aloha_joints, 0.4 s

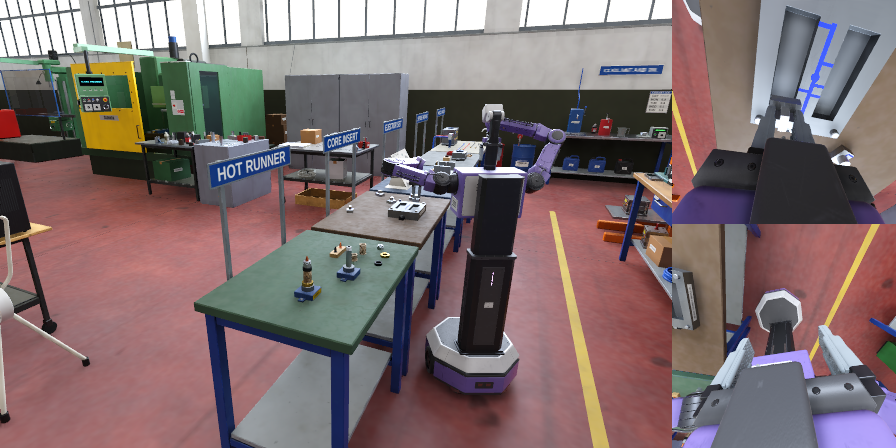R joints 152 37 74 106 6 -124 110, 343 -106 369, 0 0 -100, 0 -100 0, 94. L joints 127 68 55 117 70 102 -10, 445 294 111, 0 0 -100, 38 93 0, 26. Torso joints 746. Base. Camera -2020 806 763, 95 0 -32, 0 -100 0
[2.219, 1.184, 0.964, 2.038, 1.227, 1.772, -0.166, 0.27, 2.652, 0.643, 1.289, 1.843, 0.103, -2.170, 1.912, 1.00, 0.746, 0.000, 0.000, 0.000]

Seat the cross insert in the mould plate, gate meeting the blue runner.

[2.187, 1.185, 0.956, 2.056, 1.223, 1.725, -0.162, 0.00, 2.652, 0.645, 1.289, 1.845, 0.102, -2.169, 1.912, 1.00, 0.746, 0.000, 0.000, 0.000]
